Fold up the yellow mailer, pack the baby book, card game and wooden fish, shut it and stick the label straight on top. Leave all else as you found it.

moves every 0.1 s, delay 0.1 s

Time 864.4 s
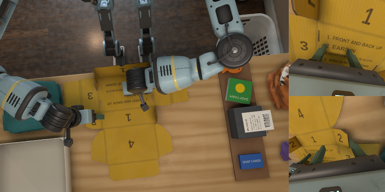C582 R449723261532595505406532490076e370659303 L493736289500600499401500490065e563652304

R514487500501500491495
R520489501
R523496501500500499487
R524503501500500502500
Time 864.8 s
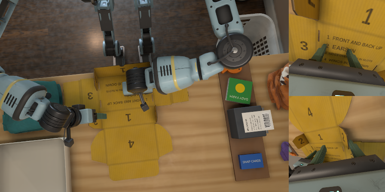C582 R455718262539592505409540490064e372659302 L493736289500600499401500490065e563652304

R523508501500500505490
R521512501500500506500
R519515501499500506495
R516519501499500506500e523502492
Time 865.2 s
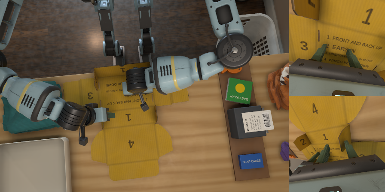C582 R465722262533594505406533490043e382660297 L493736289500600499401500490065e563652304

R514521500500500505500e521503493
R510520500500500503500
R506518500500500502500
R503510499
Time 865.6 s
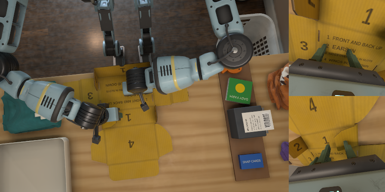C582 R471730263526596505404527490043e389662295 L493736289500600499401500490065e563652303

hold
hold
hold
hold
R494495494505500506500
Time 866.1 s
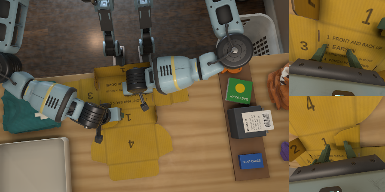C582 R471731263526597504404526490043e390663295 L493736289500600499401500490065e563652303

R488489488510499512496
R485487486512499513500
R483490488514499512495
R480493489515499511500
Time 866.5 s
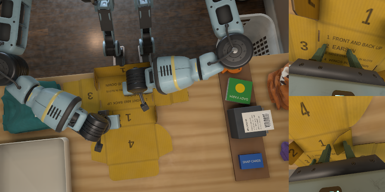C582 R465726259508597521401510492034e400658292 L493736289500600499401500490065e563652303

R480496491516498510481 L500509501500501498486
R478501493516498509500 L499492504500500498500
R477504495515498508500 L498473508500499499473
R485503499510498505500 L501457512498499500500
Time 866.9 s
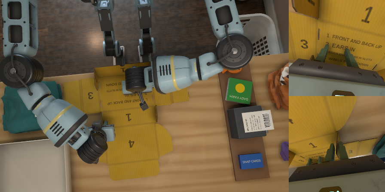C582 R456726255495590544401500490015e412659291 L492731291501600499401501489038e563649303

R495501501 L506456518497500499489
R499501501500500501500 L513462523496500499500
L520470526494500499500e521476509
L527486526493500499500e526484512
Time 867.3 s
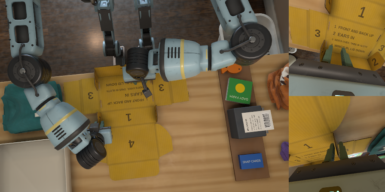C582 R454726256493588546401498489015e415660291 L498714300502600492401501489027e571638306

L530502522494500499495e525495512
L520517512497500499500e515509507
L508526502e504516501
L502530496
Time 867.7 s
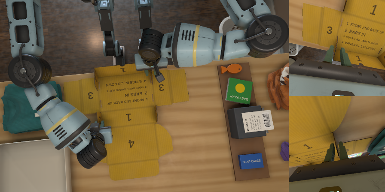C582 R454726256493588546401498489015e415659291 L506718306503599486401502489022e578640309

L501529496
L501517498
L500506500500500500497
hold
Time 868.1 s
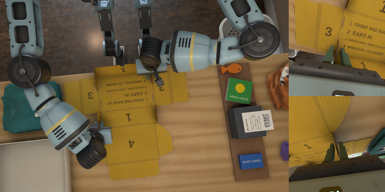C582 R454726256493588546401498489015e415659291 L507726305503599486401502489020e577645309

hold
hold
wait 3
R501500501
hold
